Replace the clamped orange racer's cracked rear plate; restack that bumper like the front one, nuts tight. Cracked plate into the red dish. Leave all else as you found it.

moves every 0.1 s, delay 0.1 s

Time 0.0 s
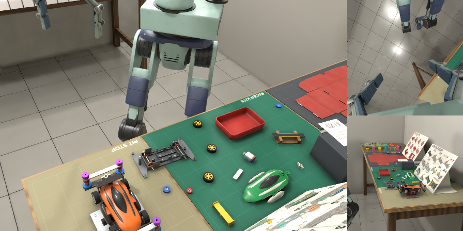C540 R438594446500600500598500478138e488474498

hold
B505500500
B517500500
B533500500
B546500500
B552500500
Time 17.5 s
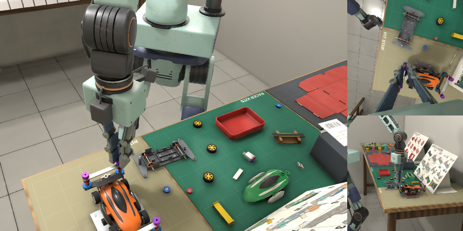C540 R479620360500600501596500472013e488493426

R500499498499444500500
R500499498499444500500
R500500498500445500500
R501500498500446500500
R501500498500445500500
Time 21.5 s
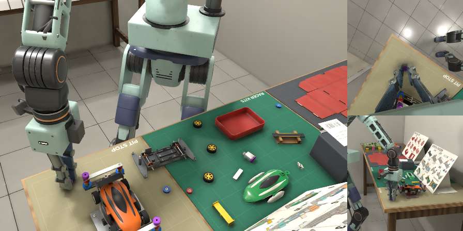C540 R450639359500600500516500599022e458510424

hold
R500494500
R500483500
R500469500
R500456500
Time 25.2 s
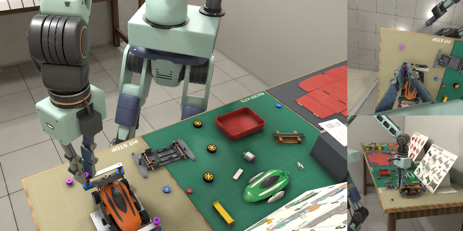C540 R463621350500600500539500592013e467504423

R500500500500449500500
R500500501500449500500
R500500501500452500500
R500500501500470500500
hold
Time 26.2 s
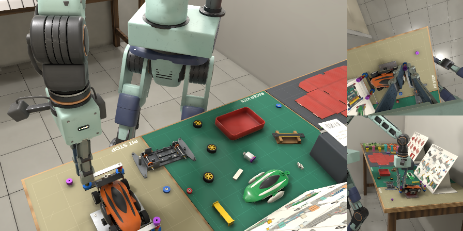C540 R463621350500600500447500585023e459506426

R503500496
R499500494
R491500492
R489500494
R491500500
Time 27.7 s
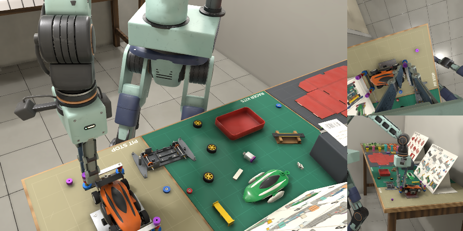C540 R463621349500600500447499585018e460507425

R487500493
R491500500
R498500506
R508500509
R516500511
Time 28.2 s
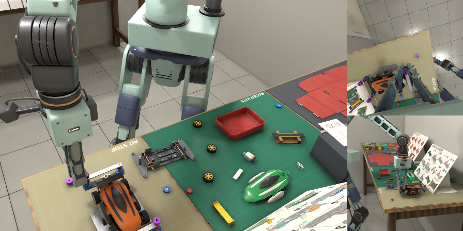C540 R461621349500600499447501585018e459507426

R517500512501500500500
R513500507
R509500500
R502500494
R492500491
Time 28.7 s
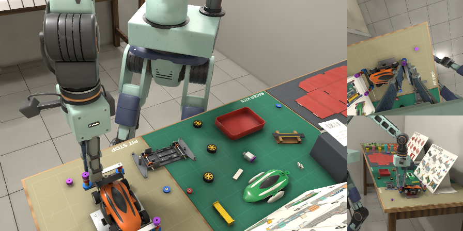C540 R467621351500600500447500585018e461505426

R485500490
R483500488
R486500492
R491500500
R499500506
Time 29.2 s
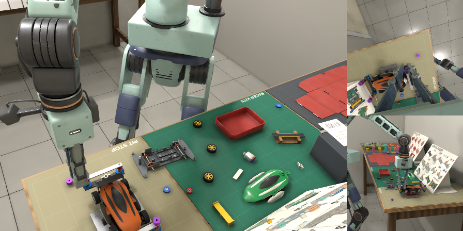C540 R460621348500600500447500585017e459508424

R508500509
R515500511
R516500512
R513500507
R509500500
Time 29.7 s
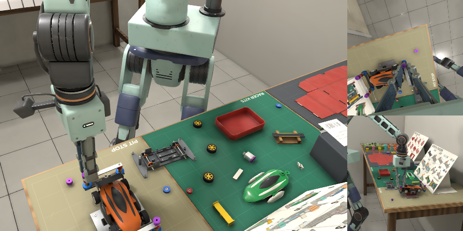C540 R466621352500600499447500585017e461504427

R502500494
R492501491
R485501490
R484501488
R487500493
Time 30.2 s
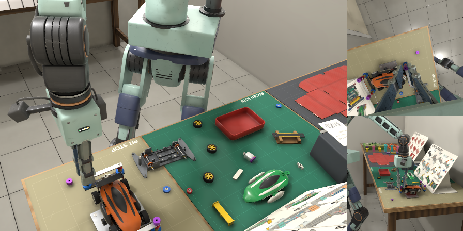C540 R463621349500600501447499585018e460507425

R491500500
R498500506
R507500509
R515500511
R517500512
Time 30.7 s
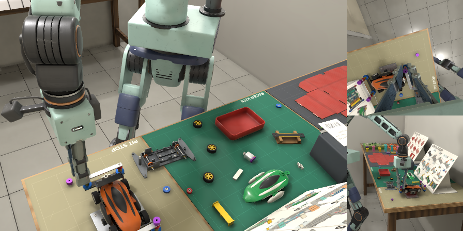C540 R463621350500600499447501585018e460506426

R514500508
R509500500
R501500494
R492500491
R486500490
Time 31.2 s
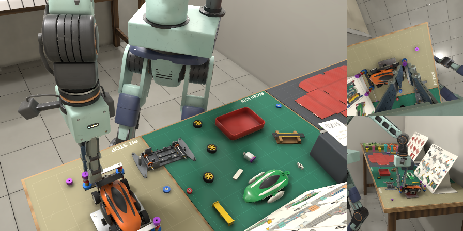C540 R465621350500600500447499585018e461506425

R484500488
R486500492
R491500500
R499500506
R508500509
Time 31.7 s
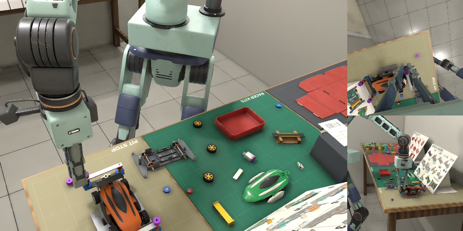C540 R460621348500600500447500585018e459507425

R512500508
R508500503
hold
R501500499
hold
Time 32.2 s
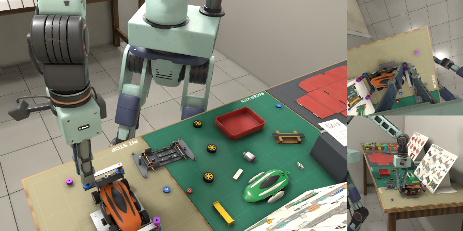C540 R463621350500600500447500585017e460506425

hold
hold
R500500499500521500504
R500500500500543499500
R500500500500550499500
R499500500500550500500
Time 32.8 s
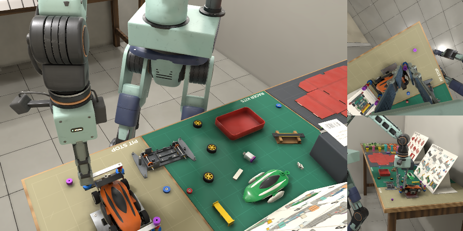C540 R463621350500600500485500599021e464504424

R500500499500551500500
R501499500500551500500
R500499500500551500500
R500500500500552500500
R500500500500551500500
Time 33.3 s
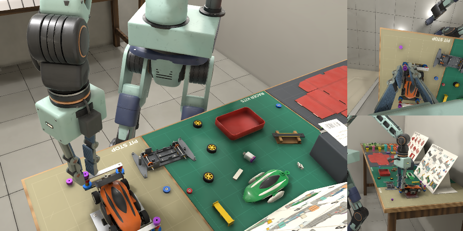C540 R463621350500600500573500569021e472502422

R500500500500551500500
R500500500500550500500
R500500500500552500500
R500500500500551500500
R500500500500551500500
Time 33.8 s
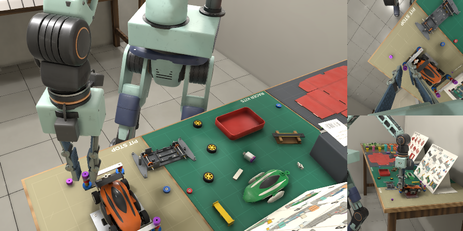C540 R463621350500600500599500489021e479501420

R500500500500551500500
R500500500500551500500
R500500500500551500500
R500500500500550500500
R500500500500551500500
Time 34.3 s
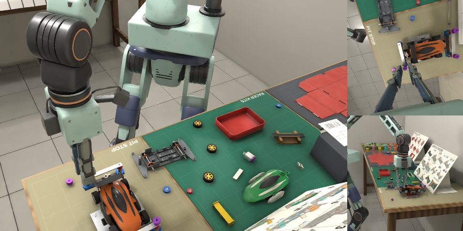C540 R463621350500600500539500408021e489502417

R500500500499552500500
R500500500499551500500
R500500500500551500500e511503496
R500500500500552499500
R500500500500551499500
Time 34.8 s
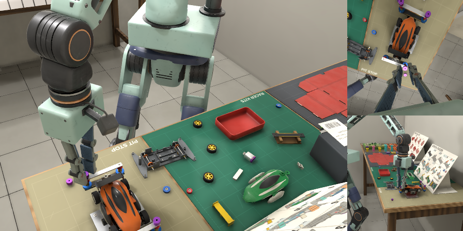C540 R463621349500600500447500415021e496503416

R500500500500552500500
R500500499500548500479
R500500500500530500500
R500500500500513500500
hold
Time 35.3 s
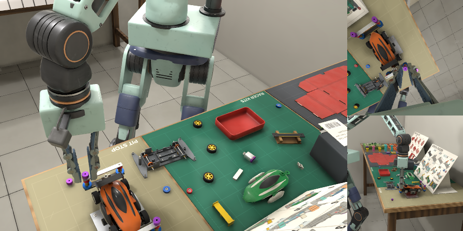C540 R463621349500600500403500475014e502505414

R500500500500497500500
R500500501500477500500
R500500501500456501500
R500500501500446501500
R500500500500445500500
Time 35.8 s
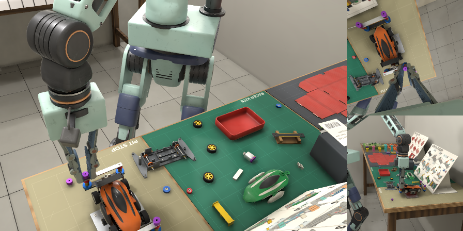C540 R463621349500600500422500437013e498503415

R500500500501444500500
R499500500501445500500
R499499500500446500500
R500499500500444500500
R500499500500446500500
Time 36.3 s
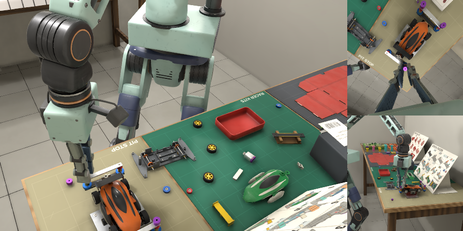C540 R463621350500600500505500400013e491502417

R499500500500446500500
R500500499500444500500
R500500499500445500500
R500500499500446500500
R500500499500445500500
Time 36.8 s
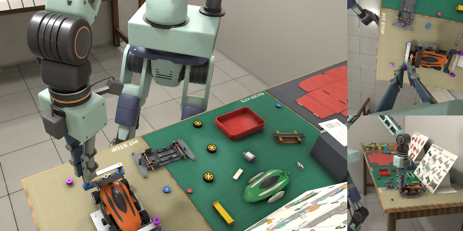C540 R463620350500600500593500463013e480501420

R500500499500444500500
R500500499500444500500
R500500499500445500500
R501500499500445500500
R501500499500444500500
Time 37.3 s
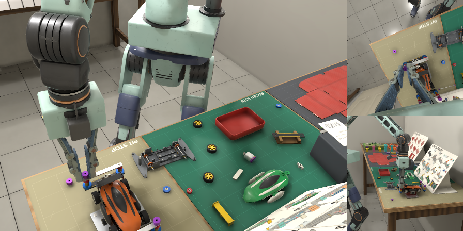C540 R463620350500600501578500562013e471502422

R501500500499445500500
R501500500500444500500
R501500500500446500500
R500500500500446500500
R501500500500444500500
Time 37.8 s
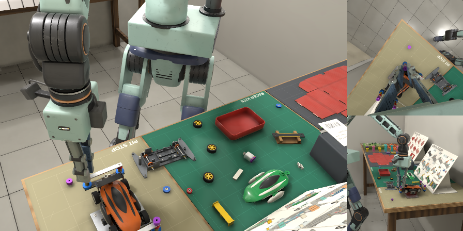C540 R463620349500600500487500599013e463504425

R501500500501444500500
R500500500501449500500
R499499501500468500500
R500498501
hold
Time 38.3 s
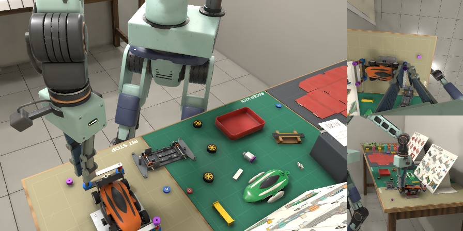C540 R463620350500600500420500560013e457507426

hold
R500500499500500500500
hold
R500499501
R499495504500501500500
R497490508500504500500
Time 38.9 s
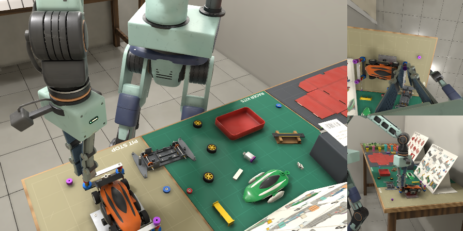C540 R463619350500600500419500559013e457506427

R494492519500514500500
R491498530500524500500
R491504530500525499500
R493511524501519499500
R497527513501510500500
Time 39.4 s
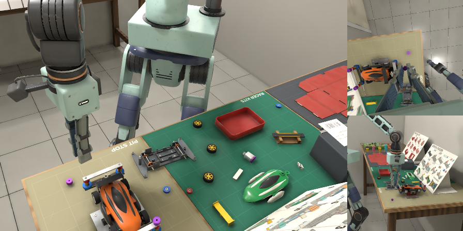C540 R459618362500600499442501581013e458498435

R499541505
R500542500
R500534499
R500523500
R500514500
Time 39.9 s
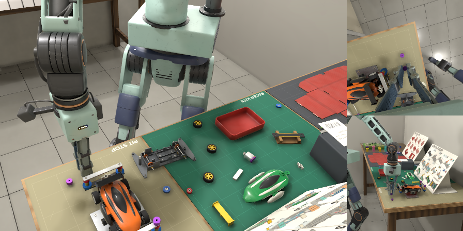C540 R458635364500600500446500584013e455506429

hold
R500502500
hold
hold
R500502500500500500510
R500502500500500500509
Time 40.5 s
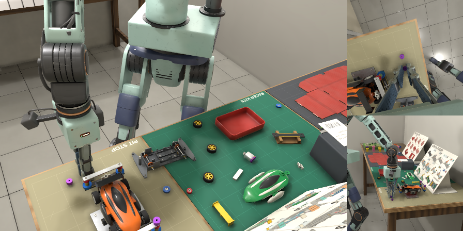C540 R459638364500600500446500584013e455508427

hold
hold
R499495500
R499487500
R500476500
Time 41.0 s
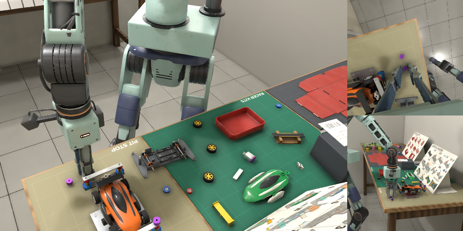C540 R458638364500600500446500584022e455507427

R500465500
R501461498
R503463495500500501500
R508475488498500504496
R514488477495500510500
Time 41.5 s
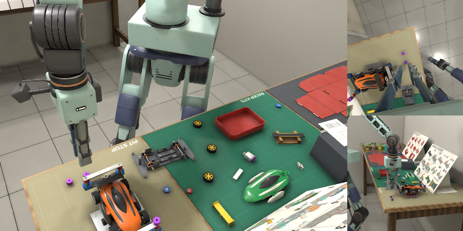C540 R459619362498600499446500584022e460497434

R516497473494500512500
R515501475494500510500
R509505484496500506500
R504509494
R501511499
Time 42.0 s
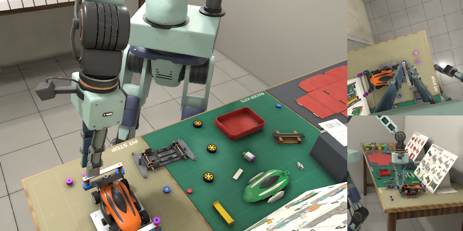C540 R466619352484598490447500584018e471496428

R500509500
R500505500
hold
R500501500
R500501500500500500482
